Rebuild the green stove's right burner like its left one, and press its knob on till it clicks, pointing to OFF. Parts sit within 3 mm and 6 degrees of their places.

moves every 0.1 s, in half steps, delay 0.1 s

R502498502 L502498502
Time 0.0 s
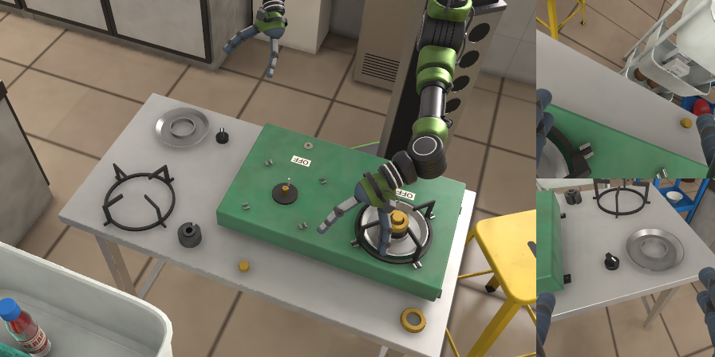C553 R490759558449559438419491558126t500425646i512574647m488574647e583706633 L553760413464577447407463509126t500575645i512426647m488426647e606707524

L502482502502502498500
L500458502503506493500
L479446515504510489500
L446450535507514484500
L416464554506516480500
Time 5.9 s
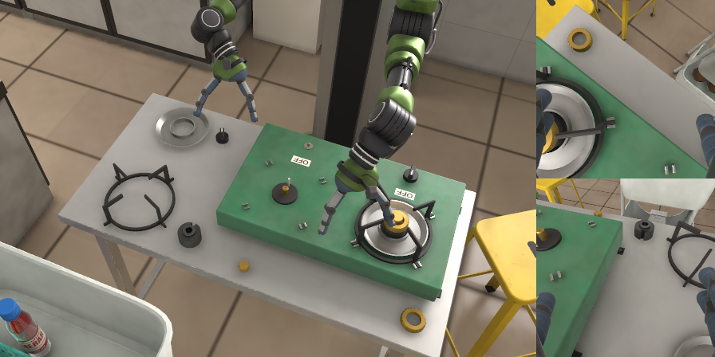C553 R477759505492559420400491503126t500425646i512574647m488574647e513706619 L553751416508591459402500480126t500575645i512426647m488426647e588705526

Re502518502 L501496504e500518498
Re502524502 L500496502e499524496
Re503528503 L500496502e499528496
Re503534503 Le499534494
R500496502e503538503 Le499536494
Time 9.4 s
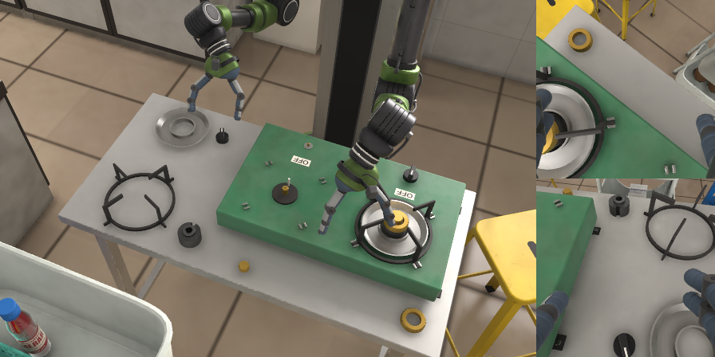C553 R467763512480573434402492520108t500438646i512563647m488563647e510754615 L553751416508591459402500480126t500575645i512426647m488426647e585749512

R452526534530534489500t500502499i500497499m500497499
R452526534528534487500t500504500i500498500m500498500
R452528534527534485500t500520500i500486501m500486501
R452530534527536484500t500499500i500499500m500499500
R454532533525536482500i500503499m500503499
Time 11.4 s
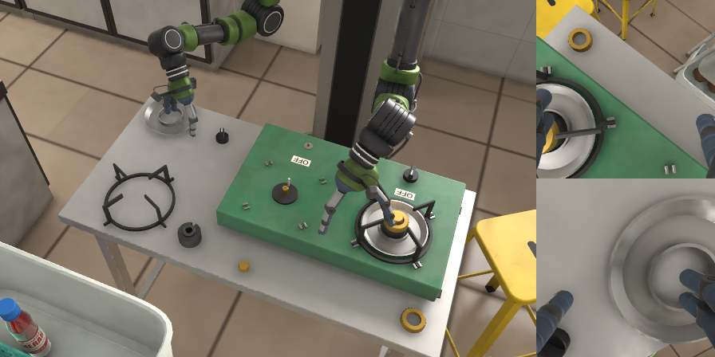C553 R442791529492599494438500578097t500442646i512557646m488557646e499754603 L553751416508591459402500480126t500575645i512426647m488426647e585749512

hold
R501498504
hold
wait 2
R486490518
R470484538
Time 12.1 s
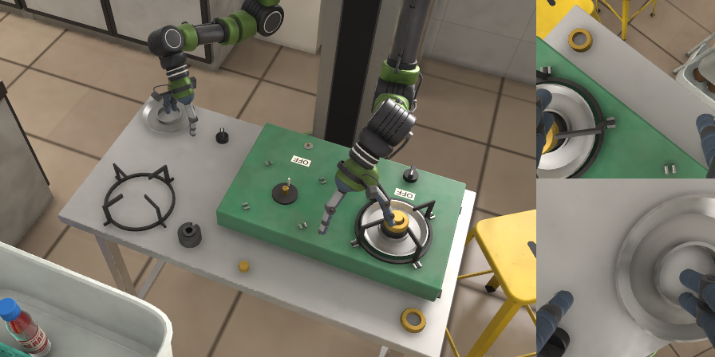C553 R442791530492599494438500578097t500442646i512557646m488557646e499754604 L553751416508591459402500480126t500575645i512426647m488426647e585749512

R451482556
R445488566
R452502558
R465514543
R481516525
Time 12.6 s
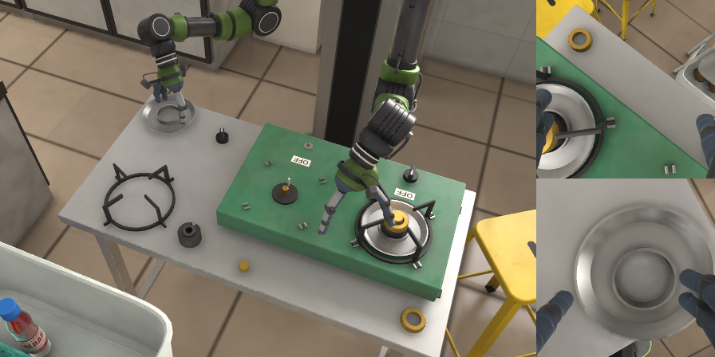C553 R432789541492599493438500578097t500442646i512557646m488557646e497753604 L553751416508591459402500480126t500575645i512426647m488426647e585749512

hold
hold
hold
R502512500t500504500i500495500m500495500
R502526500
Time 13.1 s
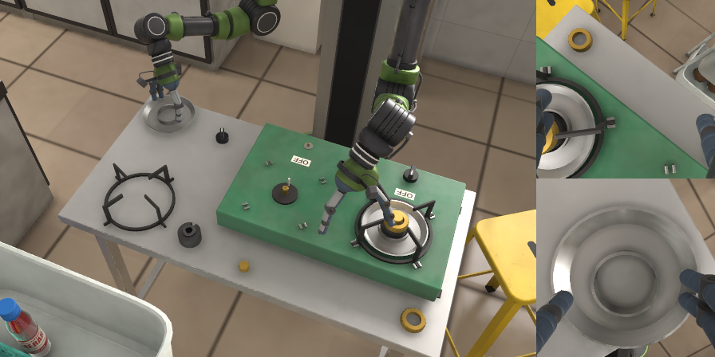C553 R431791543491599493438500578096t500443646i512556646m488556646e497753604 L553751416508591459402500480126t500575645i512426647m488426647e585749512

R502534502500500498500t500504500i500494500m500494500
R500530502t500504500i500494500m500494500
R500518502t500505500i500494500m500494500
Ri500495500m500495500
Rt500505500i500495500m500495500
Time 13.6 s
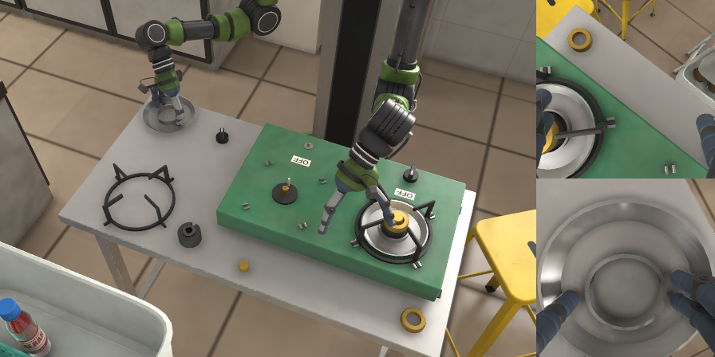C553 R431797543492599493438500578080t500450646i512547646m488547646e497753605 L553751416508591459402500480126t500575645i512426647m488426647e585749512

Rt500505500i500495500m500495500
Rt500505500i500495500m500495500
Rt500505500i500495500m500495500
Rt500505500i500495500m500495500
Rt500501500i500499500m500499500
Rt500506500i500496500m500496500
Rt500511499i500492500m500492500
Rt500514498i500489499m500489499
hold
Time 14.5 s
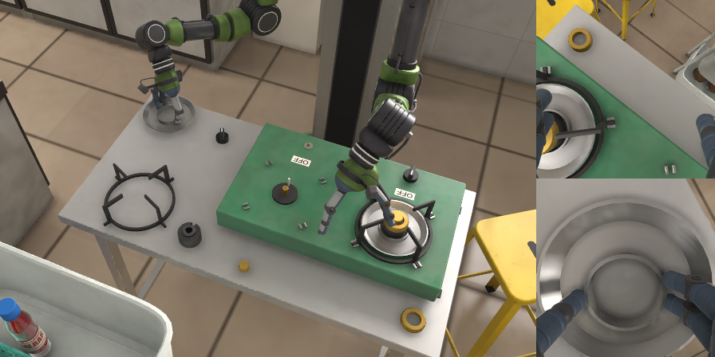C553 R431797542492599493438500578067t500457645i512541647m488541647e497753605 L553751416508591459402500480126t500575645i512426647m488426647e585749512

Rt500514499i500488499m500488499
Rt500514499
hold
R502496500
R507476494500498500500
R515452486
R537432465500492500500
R559428443500486500500
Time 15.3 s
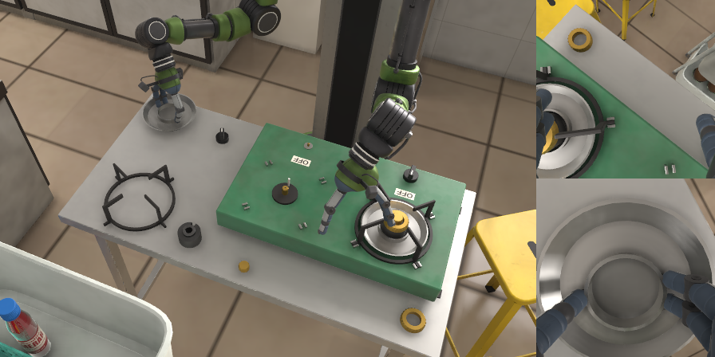C553 R433791540492599493437500577067t500457645i512541647m488540647e497753604 L553751416509591459402500480126t500575645i512426647m488426647e585749512

R578432427500480500500
R586440419500478500500
R591448413500478500500
R592454411500478500500
R592458411500478498500
